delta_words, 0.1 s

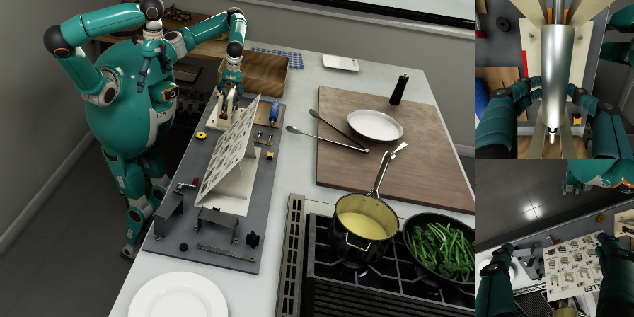R -210 673 1233, 0 100 0, 45 0 89, 126, tips 0 -75 146, 12 74 147, -12 74 147. L 62 954 1639, 0 100 -1, -97 0 23, 33, tips 0 25 145, 12 -25 146, -12 -25 146. Base. Camera 1078, 6 62 78, 99 -10 0

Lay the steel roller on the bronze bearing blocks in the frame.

R right 0 L right 0 tipaway 0 close 15t500472488i500523492m500523492 B500500500
